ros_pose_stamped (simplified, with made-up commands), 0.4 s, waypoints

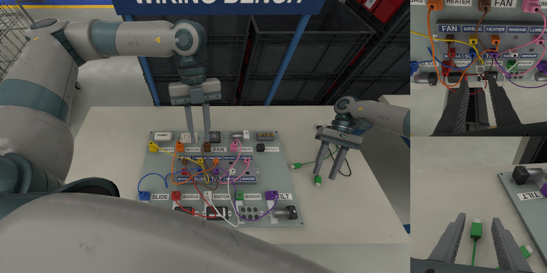R 473 -334 39, -79 2 -61, 3 100 0, 45. L 372 122 218, -41 -22 -88, 48 -88 0, 33. Base. Head 19 57. Camera 123 22 644, 51 17 -84, 32 -95 0
right_pose: {position: {x: 0.4728, y: -0.3344, z: 0.0389}, orientation: {x: -0.011, y: -0.897, z: -0.006, w: 0.441}}
right_gripper: {position: 0.0447}
left_pose: {position: {x: 0.3719, y: 0.1222, z: 0.2176}, orientation: {x: 0.940, y: 0.241, z: -0.234, w: 0.058}}
left_gripper: {position: 0.0328}
base: {forward: 0.0000, left: 0.0000, turn_left: 0.000}
head: {pan: 0.324, tilt: 0.999}

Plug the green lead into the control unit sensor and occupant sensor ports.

right_pose: {position: {x: 0.4707, y: -0.3346, z: 0.0187}, orientation: {x: -0.011, y: -0.897, z: -0.006, w: 0.441}}
right_gripper: {position: 0.0364}
left_pose: {position: {x: 0.3719, y: 0.1225, z: 0.2178}, orientation: {x: 0.940, y: 0.241, z: -0.233, w: 0.059}}
base: {forward: 0.0000, left: -0.0001, turn_left: 0.000}
